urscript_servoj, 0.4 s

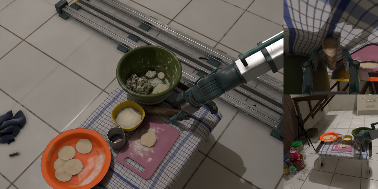R joints -51 62 67 67 -25 -38 39, 484 448 301, 47 17 -86, -46 88 -8, 54. Torso joints 289. Camera 106 1044 1448, 38 -42 -82, -79 -61 -6
servoj([-0.8968, 1.0759, 0.067, 0.067, -0.4411, -0.6615, 0.6861])
rq_move(111)
set_torso([0.289])

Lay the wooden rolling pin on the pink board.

rq_move(214)
